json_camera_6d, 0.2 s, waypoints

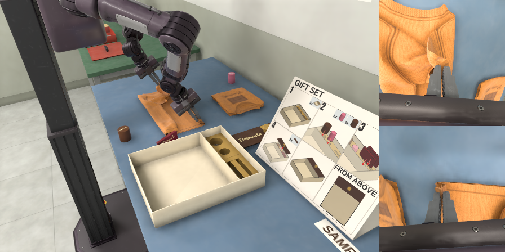R 32 -36 1289, 50 62 60, -78 63 0, 3. L -153 -215 1496, 49 63 60, 78 -62 1, 3. Base. Camera 706, -9 -84 -54
{"right": {"position": [0.032, -0.036, 1.289], "rotation": [0.378, 0.469, -0.799, -0.779, 0.628, 0.000], "gripper": 0.003}, "left": {"position": [-0.153, -0.215, 1.496], "rotation": [-0.379, -0.469, 0.797, 0.782, -0.623, 0.005], "gripper": 0.003}, "base": [0.000, 0.000, 0.000]}

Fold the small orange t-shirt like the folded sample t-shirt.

{"right": {"position": [0.029, -0.032, 1.290], "rotation": [0.378, 0.472, -0.796, -0.761, 0.648, 0.023], "gripper": 0.000}, "left": {"position": [-0.161, -0.201, 1.500], "rotation": [-0.377, -0.469, 0.798, 0.793, -0.609, 0.016], "gripper": 0.000}, "base": [0.000, 0.001, 0.001]}
